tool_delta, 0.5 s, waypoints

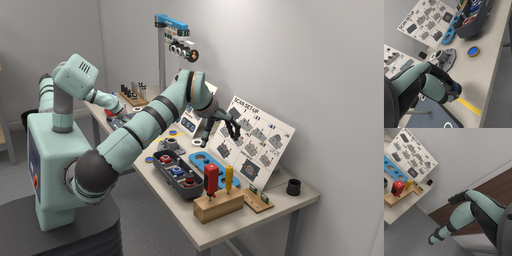R 79 481 871, 0 100 1, 87 0 50, 81, tips 13 -10 103, 18 89 104, 3 90 105. L -284 873 1607, 0 100 0, -100 0 0, 26, tips 12 -20 104, 17 -58 105, 3 -58 105. Base. Camera 1746, 1 46 89, 100 -1 0

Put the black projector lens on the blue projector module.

R499500501500500500500t500500500i500500500m500500500 L646383451500500500485t503473489i500519494m501511496 B500500500
